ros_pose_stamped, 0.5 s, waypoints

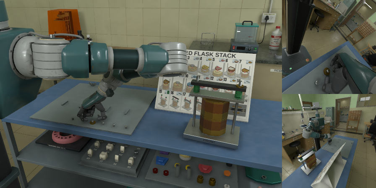R 329 -99 865, 0 0 -100, -42 91 0, 23, tips 17 20 107, 16 74 107, 6 44 74, -10 40 66, -21 39 60. Base. Camera -450 -585 1397, 86 29 -41, 31 -95 -2
pose: {position: {x: 0.3294, y: -0.0990, z: 0.8651}, orientation: {x: -0.214, y: 0.977, z: 0.001, w: 0.002}}
gripper: {position: 0.0234}
thumb: {thumb_x: 0.0166, thumb_y: 0.0203, thumb_z: 0.1068}
index: {index_x: 0.0164, index_y: 0.0736, index_z: 0.1074}
middle: {middle_x: 0.0061, middle_y: 0.0437, middle_z: 0.0742}
ring: {ring_x: -0.0096, ring_y: 0.0400, ring_z: 0.0659}
little: {little_x: -0.0210, little_y: 0.0393, little_z: 0.0597}
base: {forward: 0.0000, left: 0.0000, turn_left: 0.000}

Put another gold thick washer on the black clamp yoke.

pose: {position: {x: 0.3293, y: -0.0995, z: 0.8507}, orientation: {x: -0.213, y: 0.977, z: -0.001, w: 0.001}}
gripper: {position: 0.0240}
thumb: {thumb_x: 0.0167, thumb_y: 0.0199, thumb_z: 0.1073}
index: {index_x: 0.0168, index_y: 0.0739, index_z: 0.1083}
middle: {middle_x: 0.0062, middle_y: 0.0437, middle_z: 0.0743}
ring: {ring_x: -0.0096, ring_y: 0.0401, ring_z: 0.0659}
little: {little_x: -0.0208, little_y: 0.0393, little_z: 0.0598}
base: {forward: 0.0000, left: -0.0003, turn_left: 0.000}
